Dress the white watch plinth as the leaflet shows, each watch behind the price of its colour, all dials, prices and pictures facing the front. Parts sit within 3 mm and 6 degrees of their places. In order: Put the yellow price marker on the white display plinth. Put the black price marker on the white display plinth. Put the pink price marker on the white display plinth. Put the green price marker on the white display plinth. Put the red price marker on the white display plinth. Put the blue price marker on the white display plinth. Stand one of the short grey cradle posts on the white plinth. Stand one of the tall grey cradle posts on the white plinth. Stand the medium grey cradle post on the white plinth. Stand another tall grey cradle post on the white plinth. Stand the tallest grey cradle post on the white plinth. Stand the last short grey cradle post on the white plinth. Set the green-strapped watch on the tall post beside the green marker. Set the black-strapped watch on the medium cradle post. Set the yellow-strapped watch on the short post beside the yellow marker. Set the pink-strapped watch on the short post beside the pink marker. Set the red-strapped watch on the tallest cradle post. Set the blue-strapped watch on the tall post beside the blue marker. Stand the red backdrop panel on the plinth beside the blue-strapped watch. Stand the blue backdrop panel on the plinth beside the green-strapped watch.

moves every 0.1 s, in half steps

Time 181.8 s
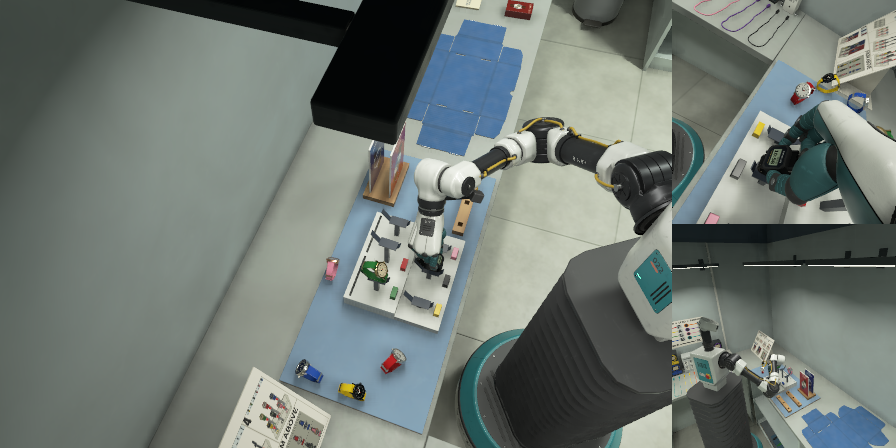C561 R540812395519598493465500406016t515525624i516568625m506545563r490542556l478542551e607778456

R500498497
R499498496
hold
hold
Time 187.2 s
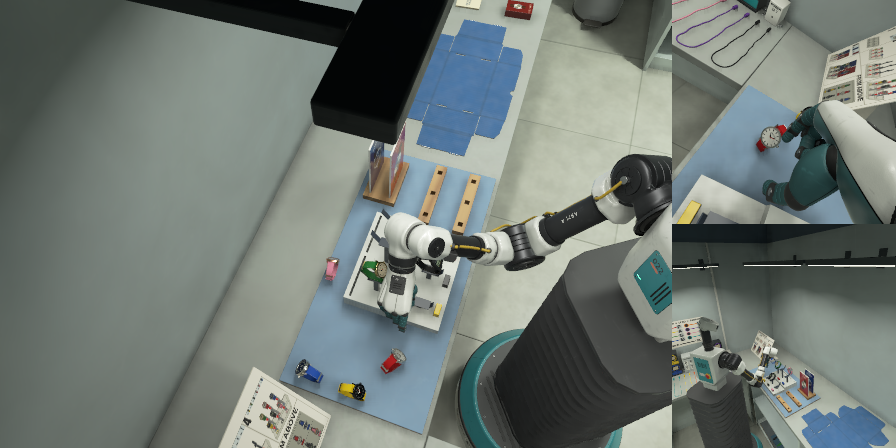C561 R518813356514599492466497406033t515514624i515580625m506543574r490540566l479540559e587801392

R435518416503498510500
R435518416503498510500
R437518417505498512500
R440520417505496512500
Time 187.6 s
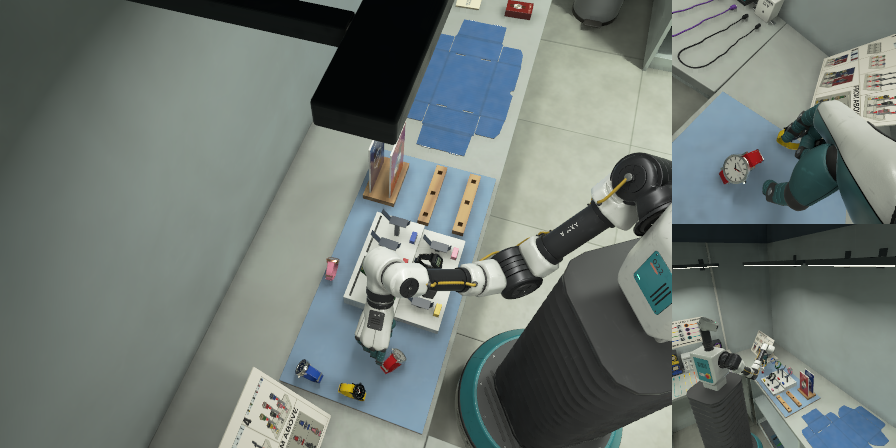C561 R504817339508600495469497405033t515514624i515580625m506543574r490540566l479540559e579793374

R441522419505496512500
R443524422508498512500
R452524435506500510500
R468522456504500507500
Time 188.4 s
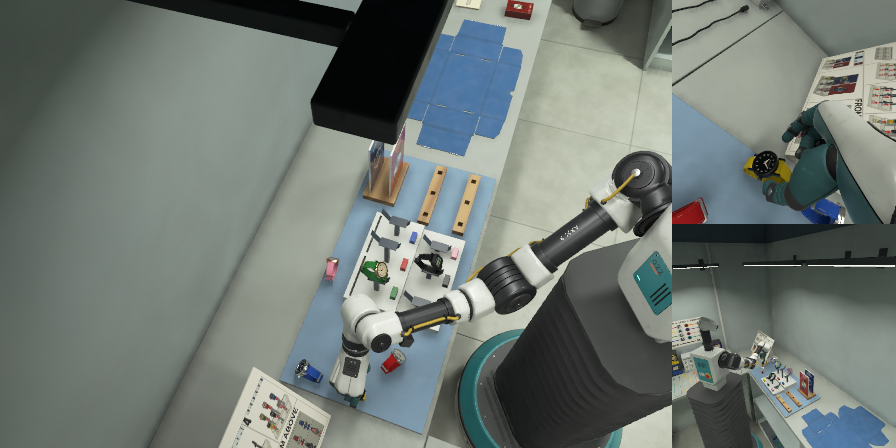C561 R490825320500600500472500404033t515514624i515580625m506543574r490540566l479540559e570778361

hold
R502506499
R500520497
R500532500
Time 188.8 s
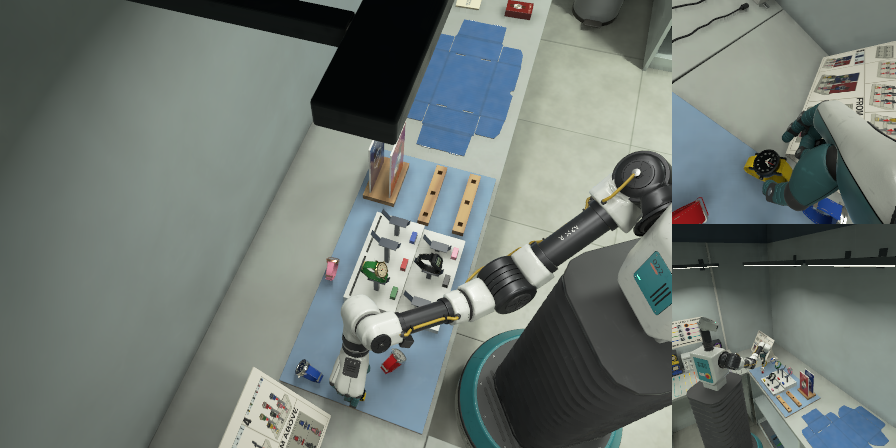C561 R489827320500600500472500404033t515514624i515580625m506543574r490540566l479540559e570777361

R502532499
R502526499
R502516499
R503508500
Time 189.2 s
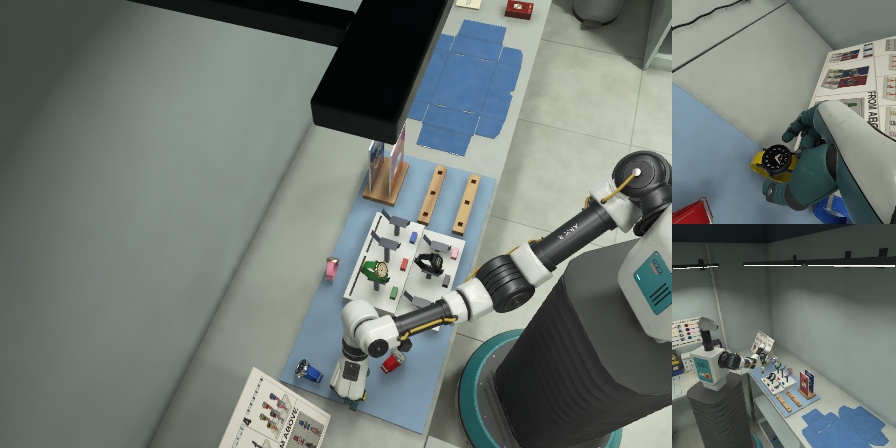C561 R489833320500600500472500404033t515514624i515580625m506543574r490540566l479540559e570777362

hold
hold
hold
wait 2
R504496499
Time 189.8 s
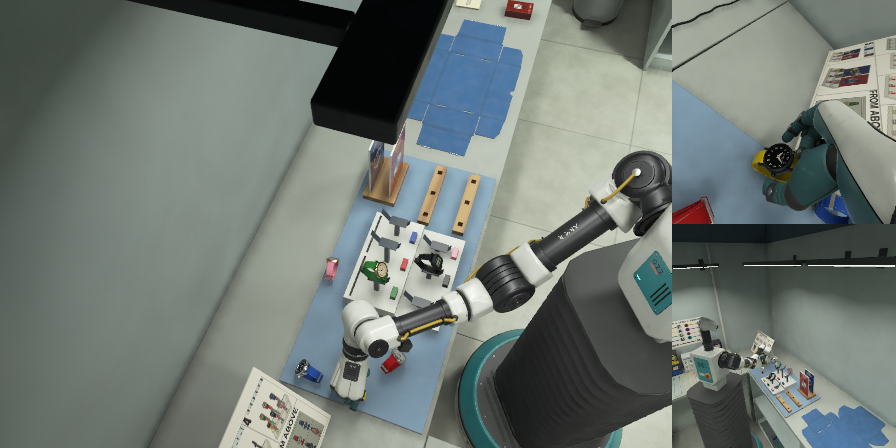C561 R489834320500600500471500404033t515514624i515580625m506543574r490540566l479540559e570777362

hold
R504496499
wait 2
Rt500505500i500495500
hold
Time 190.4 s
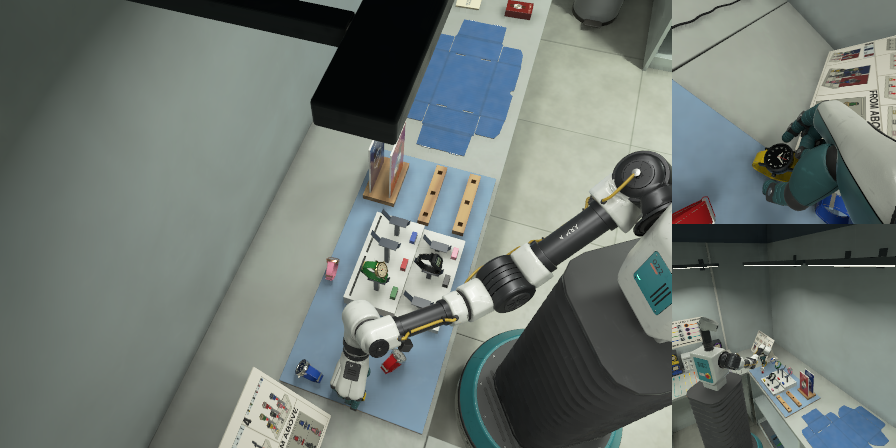C561 R489834320500600500471500404032t515514624i515579625m506543574r490540566l479540559e570777362

Rt500505500i500495500
Rt500504500i500495500
Rt500504500i500495500
Ri500495500
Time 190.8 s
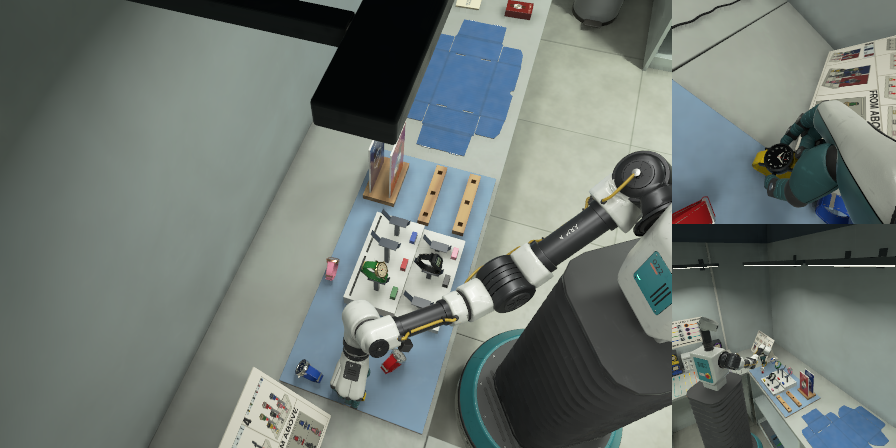C561 R489834320500600500471500404024t515520624i515574625m506543574r490540566l479540559e570777362

Rt500504500i500495500
Rt500502500i500498500
Rt500507499i501493499m500500498r500500499l500500499
Rt501513497i502487497m500500497r500500497l501500497
R503490503t501514497i502486497m500500497
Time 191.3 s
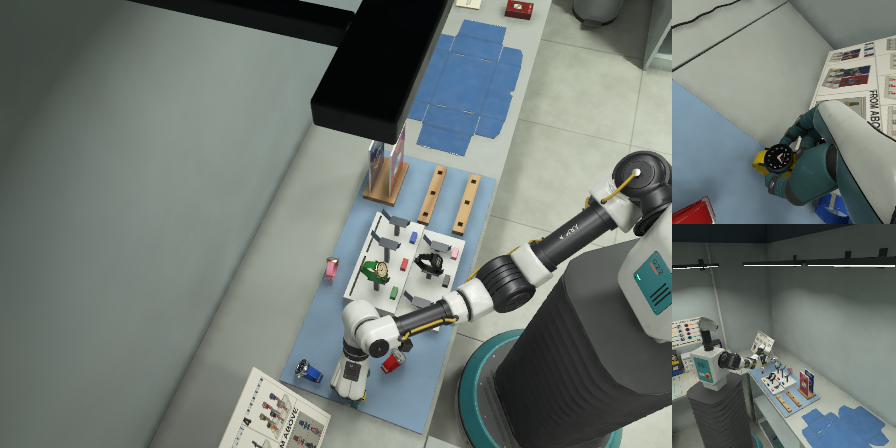C561 R489834320500600500471500404020t515522624i515571625m506543572r490540565l479540558e570777362

R506476510500502503500t501515497i502485497m500500497r500500497
R511464528m500500497r500500497l500500498
R520458557500502506500m500500497l500500498
R528456582501504507500m500500497r500500497l500500498
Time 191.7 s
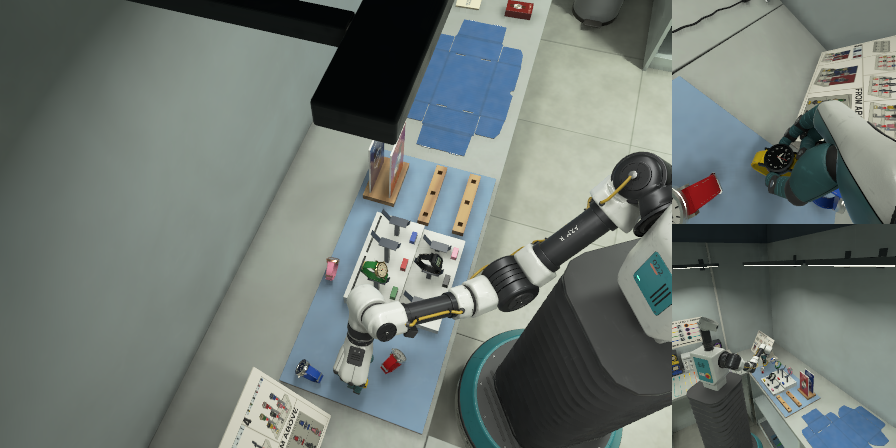C561 R492827329496600500470499405020t515522624i516570626m506543568r490540561l479540555e574784365

R541460591500504506500m500500497r500500497l500501498
R553464592501504504500
R564468587500502503500i501486496m500500497r500501498l500501498
R575470581500502500500
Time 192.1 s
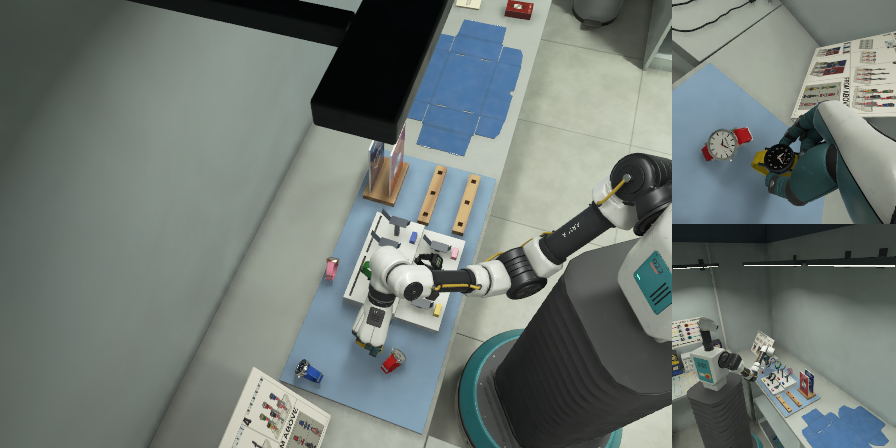C561 R501821346493600500468498405020t515522624i515570626m506544565r490540558l479541553e584797376

R581474576500502497500
R585478572t502515497m500501499r499501499l500501499
R590480571502502496500
R586484569
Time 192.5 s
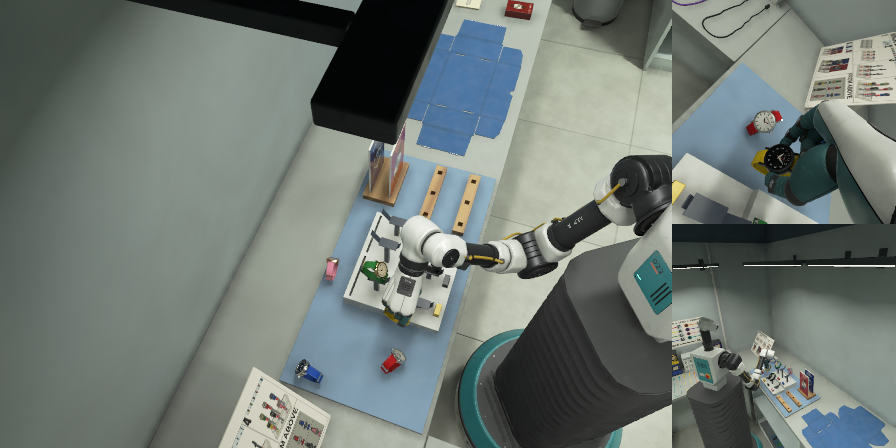C561 R520816363494600501466498406020t516522624i515570625m506544563r490541557l478542551e595805392

R580492566503502497500t501515497m500501499r500502499
R565502557503502497500
R544512539
R523514520
